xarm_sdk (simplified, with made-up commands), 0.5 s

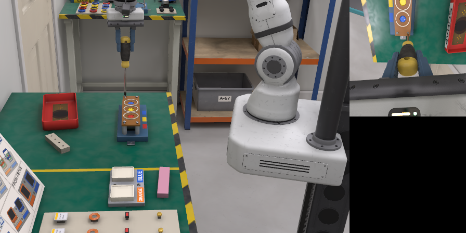R 534 -104 229, 1 0 -100, 92 39 1, 31. Base. Camera 135 1241 691, 15 -88 -45, -98 -19 4
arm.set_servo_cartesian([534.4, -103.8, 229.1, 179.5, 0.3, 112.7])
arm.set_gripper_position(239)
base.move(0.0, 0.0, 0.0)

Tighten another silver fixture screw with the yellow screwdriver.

arm.set_servo_cartesian([531.7, -102.2, 225.8, 179.5, 0.0, 46.2])
arm.set_gripper_position(4)
